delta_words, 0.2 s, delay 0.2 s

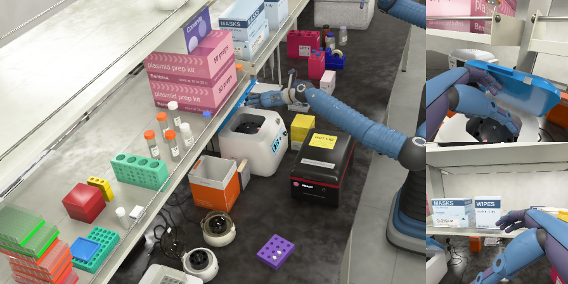R 512 828 2022, -69 58 -43, -70 -37 61, 116, tips 15 -27 139, 23 111 142, 6 111 142, -11 111 137. L 38 1066 1636, -48 56 68, 88 23 43, 74, tips 15 3 142, 24 -86 143, 6 -86 142, -9 -31 71. Camera 2231, -9 61 79, 99 14 0

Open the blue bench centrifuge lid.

R up 1 tipaway 0 L left 53 down 16 away 23 cw 1 tipleft 2 open 1t500501500i500499499m500500500r500500499
